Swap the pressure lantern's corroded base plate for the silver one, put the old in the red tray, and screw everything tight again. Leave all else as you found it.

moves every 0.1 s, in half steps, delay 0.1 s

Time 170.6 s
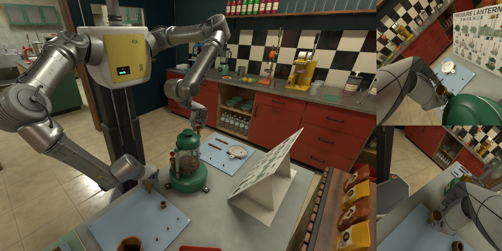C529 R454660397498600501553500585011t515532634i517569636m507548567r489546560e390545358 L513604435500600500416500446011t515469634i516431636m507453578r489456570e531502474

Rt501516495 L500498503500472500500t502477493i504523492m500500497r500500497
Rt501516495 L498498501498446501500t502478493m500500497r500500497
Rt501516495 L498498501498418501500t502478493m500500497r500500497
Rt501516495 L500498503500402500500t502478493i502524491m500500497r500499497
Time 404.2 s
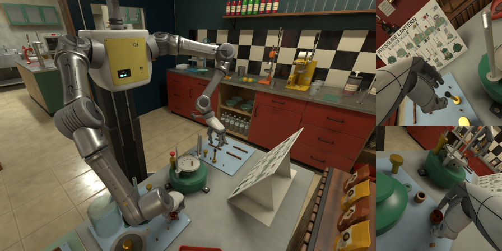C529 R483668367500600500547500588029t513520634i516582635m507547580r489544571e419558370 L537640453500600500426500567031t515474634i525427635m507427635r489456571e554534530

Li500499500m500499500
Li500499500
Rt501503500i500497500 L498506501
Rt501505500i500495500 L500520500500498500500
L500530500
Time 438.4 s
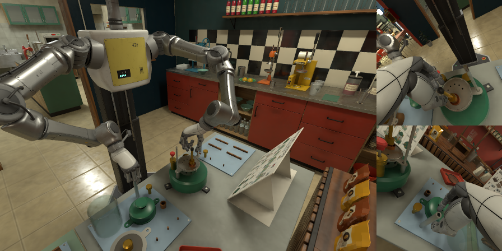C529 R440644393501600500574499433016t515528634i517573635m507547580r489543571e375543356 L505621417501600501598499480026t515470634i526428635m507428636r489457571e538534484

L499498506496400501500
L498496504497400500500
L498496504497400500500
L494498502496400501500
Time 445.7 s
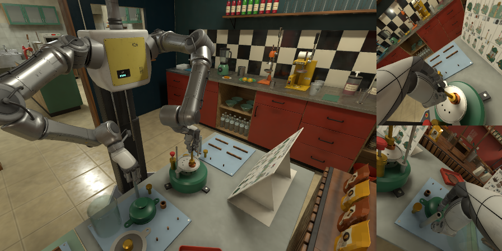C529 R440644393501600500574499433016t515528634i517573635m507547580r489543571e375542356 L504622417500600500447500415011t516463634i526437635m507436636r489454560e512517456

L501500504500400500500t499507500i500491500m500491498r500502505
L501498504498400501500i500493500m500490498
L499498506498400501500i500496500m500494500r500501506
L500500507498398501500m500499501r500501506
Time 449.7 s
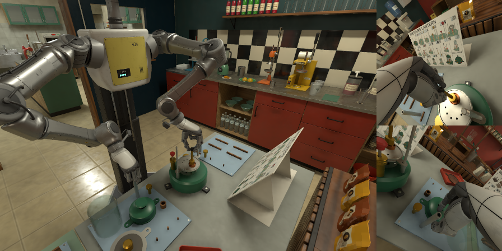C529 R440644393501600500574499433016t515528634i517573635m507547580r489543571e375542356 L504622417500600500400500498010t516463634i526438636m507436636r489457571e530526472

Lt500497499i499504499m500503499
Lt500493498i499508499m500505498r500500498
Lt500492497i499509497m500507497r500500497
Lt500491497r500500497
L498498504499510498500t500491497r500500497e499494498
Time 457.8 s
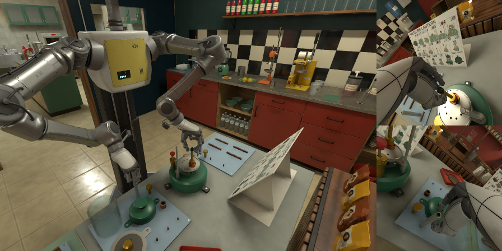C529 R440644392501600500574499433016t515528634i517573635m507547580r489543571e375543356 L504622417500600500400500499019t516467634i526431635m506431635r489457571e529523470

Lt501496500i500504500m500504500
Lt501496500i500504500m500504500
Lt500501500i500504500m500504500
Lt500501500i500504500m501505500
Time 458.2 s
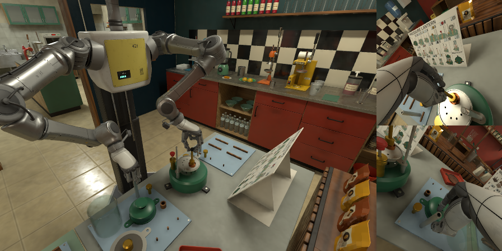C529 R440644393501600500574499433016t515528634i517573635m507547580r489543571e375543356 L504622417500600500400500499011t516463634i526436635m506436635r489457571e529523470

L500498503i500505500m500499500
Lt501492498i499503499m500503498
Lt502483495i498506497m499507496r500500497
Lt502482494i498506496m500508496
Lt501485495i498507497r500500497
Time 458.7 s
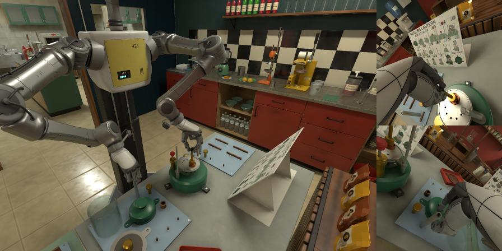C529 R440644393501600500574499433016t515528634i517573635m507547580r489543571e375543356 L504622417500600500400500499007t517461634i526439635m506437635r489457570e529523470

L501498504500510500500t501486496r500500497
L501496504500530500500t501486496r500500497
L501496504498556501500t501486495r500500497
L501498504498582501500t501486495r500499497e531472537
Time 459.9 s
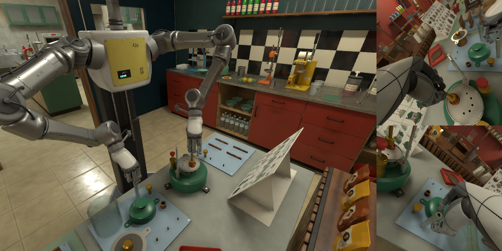C529 R440644393500600500574499433016t515528634i517573635m507547580r489543571e375543356 L504622417501600500510500599006t517461634i525440635m506438635r489454560e544512493

L501498502500604503500t500479491
L501498502500604503500t500479491
L501496502501602502500t500479492e487540470
L500496500500604500500t500479492i498508497
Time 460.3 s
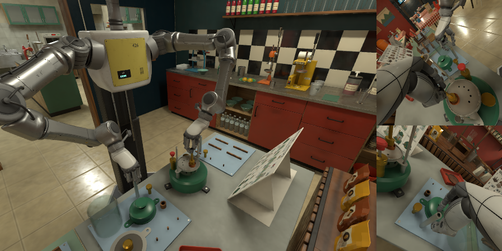C529 R440644393500600499574499433016t515528634i517573635m507547580r489543571e375543356 L505622418500600499578500562005t517460633i526440634m507438635r489453560e546516496

L500496500500604500500t500480492
L498498501501602502500t500480492
L498498501503602500500t500480492e438524409
L498496501502604499500t499480492
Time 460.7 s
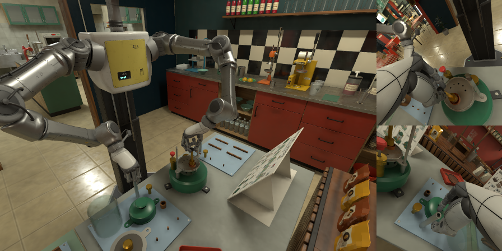C529 R440644392500600499574499433016t515528634i517573635m507547580r489543571e374543356 L505622417500600499599500489005t517460633i526440634m507438635r489453560e539523484

L497498500500604497500t499480492i498508497
L496498501500602497500t499480492
L497496502502602499500t499480492
L497496502503604498500t499479492e442518451
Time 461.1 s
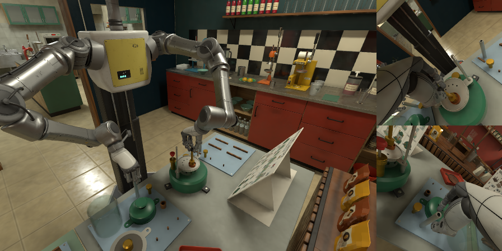C529 R440644393501600500574499433016t515528634i517573635m507547580r489543571e375543356 L505622417499600498562499422006t517461634i526440635m507438635r489453560e525525467

L497496502502604496500t499479492
L498498504500604497500t499479492
L498498504500604497500t499479492e462476471
L498496504500604497500t499479492
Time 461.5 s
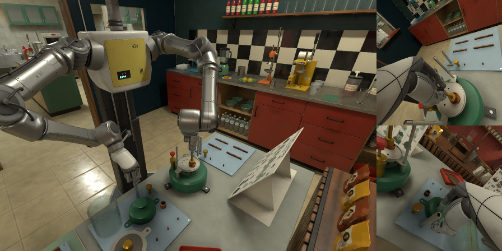C529 R440644393501600500574499433016t515528634i517573635m507547580r489543571e375543356 L504622417499600499488499401005t517461634i526440635m506439634r489453560e515523459

L498496504500604497500t499479492
L500496503500604497500t499479492i497510496m500506497e487460493
L501496502500584500500t499479492m500505498e506480505
L503496500500542500500t498480492i497513495m500502499
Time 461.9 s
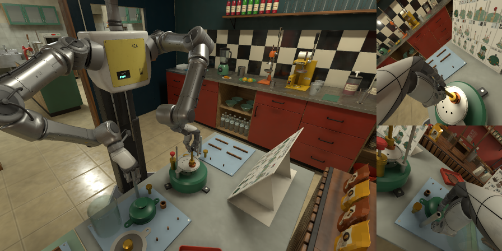C529 R440644393501600500574499433016t515528634i517573635m507547580r489543571e375543356 L503622417500600500422500437004t517460633i526436636m506443633r489453560e511514456

Lt498480493i497515495
Lt498480492
Lt498480492
L500498503500500500500t498480492
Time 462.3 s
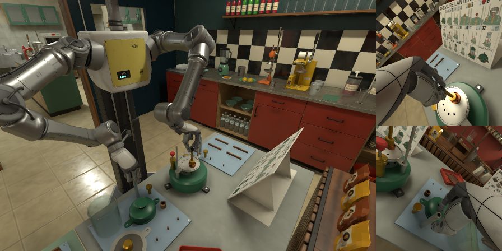C529 R440644393501600499574499433016t515528634i517573635m507547580r489543571e375543356 L504622417500600500416500446004t517460634i526436636m506444633r489453560e512513457

Lt498480492i497515494m501501500
Lt497481492
Lt497481492
L500498503500500500500t497480492
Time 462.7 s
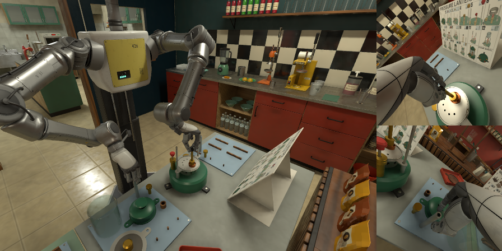C529 R440644393501600500574499433016t515528634i517573635m507547580r489543571e375543356 L503622417500600501415500447004t517460633i526436636m507443633r489453560e512513456

Lt497480492m500500499
Lt497480492
Lt497481492
L500498503500500500500t497481492m500501500
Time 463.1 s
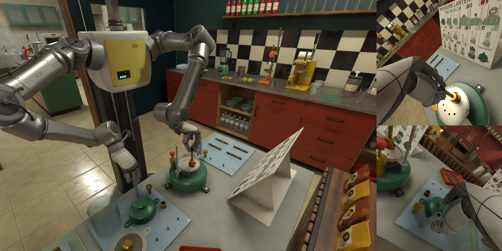C529 R440644393501600500574499433016t515528634i517573635m507547580r489543571e375543356 L503622417500600501415501447004t517459633i526436636m506443633r489453560e512513456

Lt497481492
Lt497481493m500501500
Lt496481493
Rt500502500 Lt497484494i497513495
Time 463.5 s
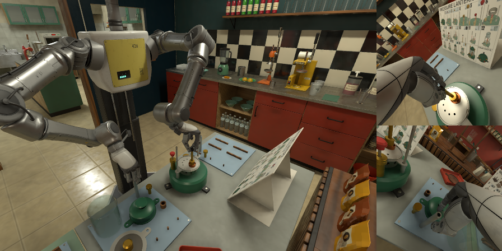C529 R440644393501600500574499433016t515528634i517573635m507547580r489543571e375543356 L503622417500600501415501447004t517459633i526436636m506442634r489453560e512513456

Rt501506500i500496500 L502498503498498501500t498493498i499506498
Re491506502 L506496501t500500499i500499500m500499500
R501498502t501505500i500496500 L504496499497498500500t500500499
Rt501505500i500496500 Lt500500499m500498500
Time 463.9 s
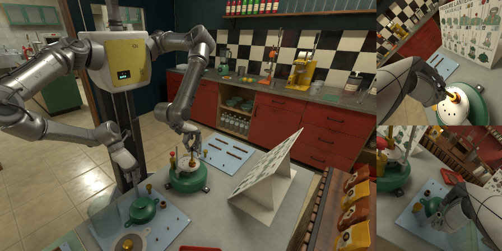C529 R440644393500600499574499433009t516534634i517570635m507547580r489543571e374543356 L504622417500600500416500446007t517462634i527436636m506442634r489453560e512513457

Rt501505500i500496500 Li500499500
Rt501505500i500495500 Lt500501500i500497500m500497500
Rt500501500i500499500 Lt499505500i500494500m500492500r500501502
Rt501506498i501494498m500500499r500500499 Lt498510501i499492500m501486501r500502505
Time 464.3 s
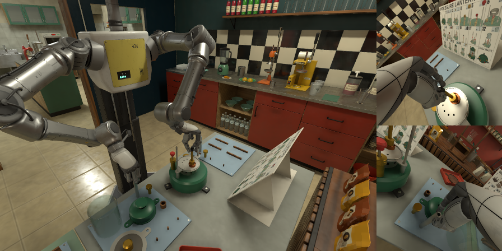C529 R440644392501600499574499433004t516537635i517567636m507547580r489543571e373544356 L504622417500600500416500446011t516463633i527433636m506439634r489453560e512513457

Rt501512496i502488496m500500497r500500497 Lt498512501i499492500m501483501r500501506
Rt502517494i503483494 Lt499507501m501490501r500501506
Rt501516494m500500497r500500497 Li500498500m500498501r500501505
Rt501517494m500500497r500500497 Lr500502504
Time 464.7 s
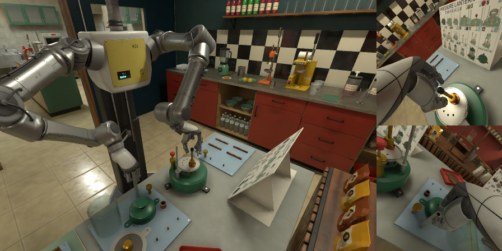C529 R440644392501600500574499433001t517539634i518565635m507547577r489543568e373544356 L504622417500600500416500446035t514474634i526425636m507422635r489455567e512513457

Rt501516494m500500497r500500497 Lm500502500r500501503
Rt501516494m500500497r500500497
Rt502516494i502484494m500500497r500501497
Rt502516494m500500497r500501497 L500496503
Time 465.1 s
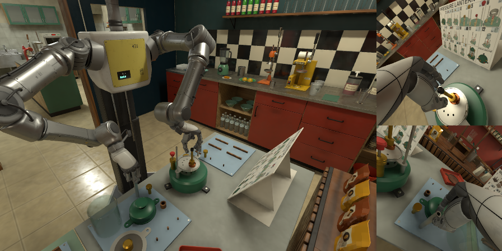C529 R440644392501600500574499433001t517539634i518565635m507547574r489544565e373544356 L504622417500600500416500446033t514474635i526425636m507425635r489456571e512513457

Rt502516494m500500497r500501497 L498480504
Rt502516494m500500497 L498458504
Rt502516495m500500497r500501498 L500428503
Rt502516495m500501497 L501404504500498500500
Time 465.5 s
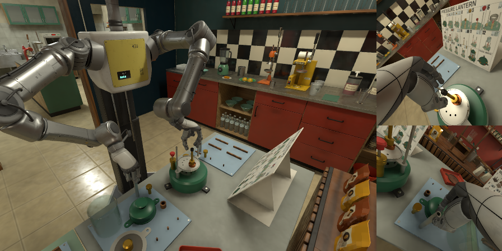C529 R440644392501600500574499433001t517539634i518565635m507548570r489545561e373544356 L504616417500600500416500446033t514474635i526425636m507425635r489456571e513509457

Rt502516495r500502499 L507412515500478500500
Rt502516494 L512438526501452502500
Rt502517494 L521468534501434502500
Rt502517494 L525492539501422502500
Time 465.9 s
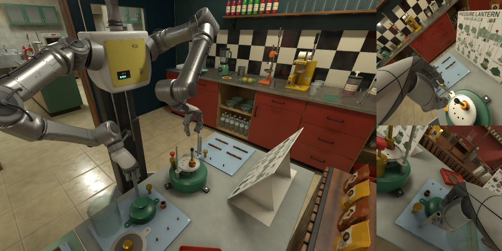C529 R440644393501600500574499433002t517539634i518565635m507548568r489547560e373544356 L506599420500600499431500427033t514474635i526425636m507425635r489456571e516498462

R501482504t502516494e489492499 L525504542501418502500
R500458503t502516494e479482499 L525506542500418500500
R500430503t502516494e478460494 L523504543500418500500
R502408503t502516494e483438491 L523504546500416500500
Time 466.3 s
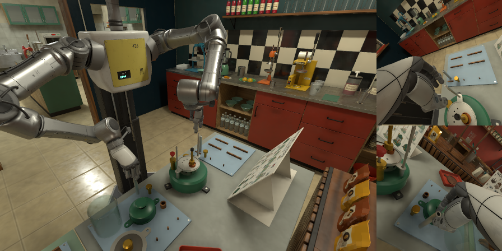C529 R440638392500600500574499433002t517539634i518565635m507548568r489547560e371542356 L511600428501600499486499401033t514474635i526425636m507425635r489456571e525503469

R528398504e510430490 L526506543500418500500
R558396503e535432490 L527506542498418501500e550518562
R582398502e558434493 L529506544500418503500e550516568
R592404505499500498500 L526506543500418503500
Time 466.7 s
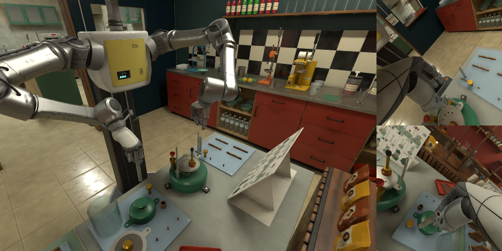C529 R449617392501600500574499433002t517539634i518565635m507548568r489547560e372528354 L516600437502600499546499411033t514474635i526425636m507425635r489456571e537507481

R592404508e578430503 L525504542498416501500
R587404514497498500500 L523504543498418501500
R580398525496498498500e579414515 L523504546498418501500
R572396535e585388528 L523504546498418501500
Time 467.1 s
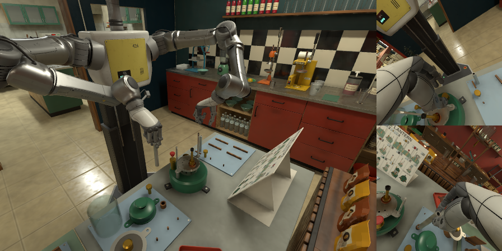C529 R469596394502600499574498433002t517539634i518565635m507548568r489547560e388513354 L522602445501600500589499455033t514474635i526425636m507425635r489456571e547508500

R560400542e586352550 L522504541498424501500
R549408543499500498500e570350562 L521504537498430501500
R540420542e554392557 L520504535498430501500
R534448537497500500500e545444539 L519502538498426501500
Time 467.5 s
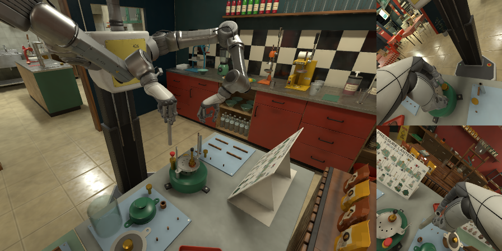C529 R482575403503600498574496433001t517539634i518565635m507548568r489547560e405485364 L527603454501600501599499511033t514474635i526425636m507425635r489456571e553507522

R525480526e540484522 L521504540497420500500
R511512511499500498500e529512505 L521504540497418500500
R501524502 L522504539499418498500
R497516500 L522504539499418498500
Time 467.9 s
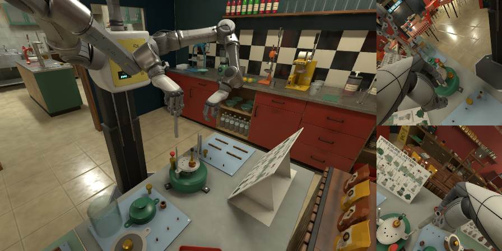C529 R487573407503600496574495433001t517539634i518565635m507548568r489547560e413478369 L532604462501600501576499565033t514474635i526425636m507425635r489456571e553505544

L521504540497418500500
L519502541497418500500
L519502541499418498500
L519504538499418498500
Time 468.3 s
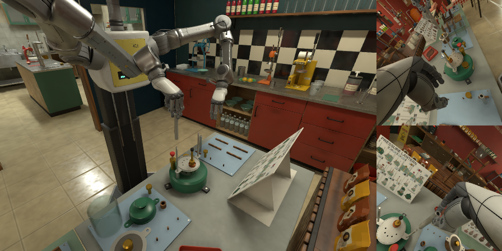C529 R487574408504600497574495433001t517539634i518565635m507548568r489547560e414480369 L537605471500600500523500597033t514474635i526425636m507425635r489456571e550499559

L521502534499422498500e490474507
L520502533500432500500e493500520
L514504532502444499500e497514522
L508504524500460497500e501518517
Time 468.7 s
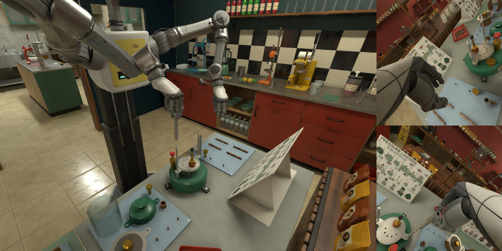C529 R487574407504600497574495433001t517539634i518565635m507548568r489547560e414480369 L542606478499600499468500595033t514474635i526425636m507425635r489456571e547493563

L504502515502476496500e502516509
L499500506
L496498501502498499500
L497498500
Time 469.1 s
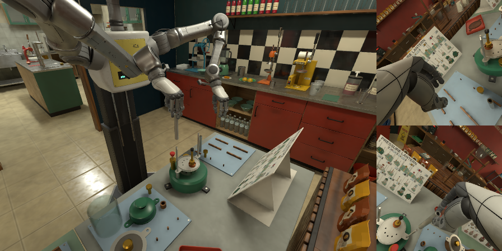C529 R487574407504600497574495433001t517539634i518565635m507548568r489547560e414480369 L543606480500600500454500589033t514474635i526425636m507425635r489456571e547496566

hold
hold
hold
R494500499 L496498498
L495498496
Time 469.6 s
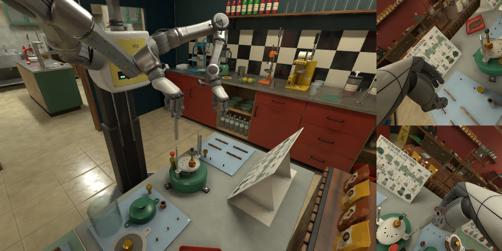C529 R487574407504600497574495433001t517539634i518565635m507548568r489547560e414480369 L543606480500600500454500589033t514474635i526425636m507425635r489456571e547496566

hold
R496498498
hold
hold
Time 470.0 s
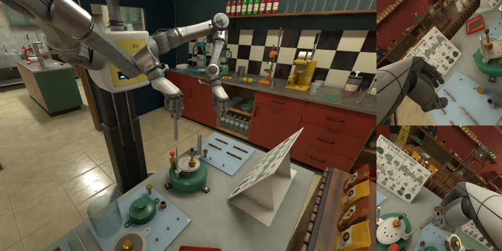C529 R487575407504600497574495433001t517539634i518565635m507548568r489547560e413480369 L543606480500600500454500589033t514474635i526425636m507425635r489456571e547496565

Lt499502500i499496500m500502499
Lt498512502i498485502m499515489
Lt496525501i496473501m499526470
Lt495531498i495469498m500525458
Lt496525497i493478497m501513462
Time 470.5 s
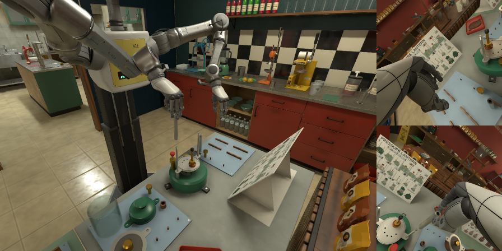C529 R487575407504600497574495433001t517539634i518565635m507548568r489547560e413480369 L543606480500600500454500589044t512486636i524409638m506441622r489456571e547496565

Lm501504478
Li496497499m500501491
Lt500501500m500500495
Lm500499496
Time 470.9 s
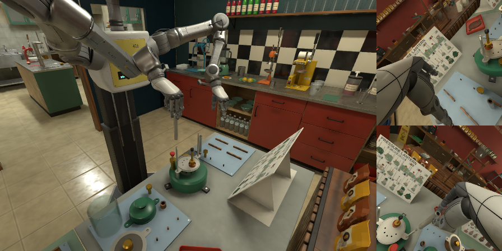C529 R487575407504600497574495433001t517539634i518565635m507548568r489547560e413480369 L543606480500600500454500589073t509510633i517388635m507454584r489456571e547496565

R494512499502500499500
R493528500503500498500
R493534498
R493532498
